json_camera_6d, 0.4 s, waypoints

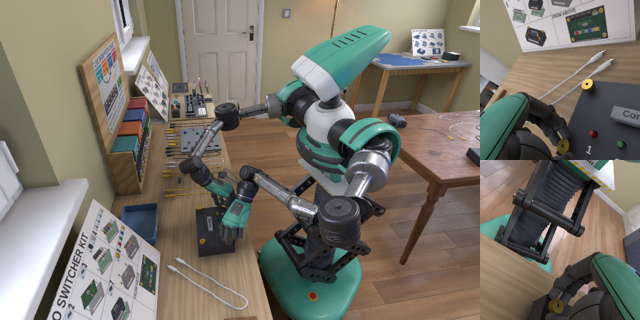R -63 170 1105, -1 85 53, 100 -3 6, 15, tips 15 32 125, 24 62 125, 6 62 126, -10 40 66, -21 39 60. L -31 254 972, -2 84 54, 49 -46 74, 14, tips 15 -33 125, 24 -62 125, 6 -62 126, -10 -40 66, -21 -39 59. Base. Camera 805, 1 -84 -54
{"right": {"position": [-0.063, 0.170, 1.105], "rotation": [-0.068, -0.533, 0.843, 0.998, -0.032, 0.060], "gripper": 0.015, "thumb": [0.015, 0.032, 0.125], "index": [0.024, 0.062, 0.125], "middle": [0.006, 0.062, 0.126], "ring": [-0.010, 0.040, 0.066], "little": [-0.021, 0.039, 0.060]}, "left": {"position": [-0.031, 0.254, 0.972], "rotation": [-0.870, -0.283, 0.403, 0.492, -0.460, 0.739], "gripper": 0.014, "thumb": [0.015, -0.033, 0.125], "index": [0.024, -0.062, 0.125], "middle": [0.006, -0.062, 0.126], "ring": [-0.010, -0.040, 0.066], "little": [-0.021, -0.039, 0.059]}, "base": [0.000, 0.000, 0.000]}

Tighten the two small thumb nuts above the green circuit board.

{"right": {"position": [-0.064, 0.170, 1.105], "rotation": [-0.067, -0.533, 0.843, 0.998, -0.031, 0.060], "gripper": 0.000, "thumb": [0.015, 0.040, 0.123], "index": [0.023, 0.058, 0.125], "middle": [0.006, 0.057, 0.124], "ring": [-0.010, 0.041, 0.065], "little": [-0.021, 0.039, 0.059]}, "left": {"position": [-0.031, 0.254, 0.972], "rotation": [-0.870, -0.283, 0.403, 0.492, -0.460, 0.739], "gripper": 0.000, "thumb": [0.016, -0.044, 0.121], "index": [0.023, -0.057, 0.124], "middle": [0.006, -0.056, 0.123], "ring": [-0.010, -0.040, 0.065], "little": [-0.021, -0.039, 0.058]}, "base": [0.000, 0.000, 0.000]}
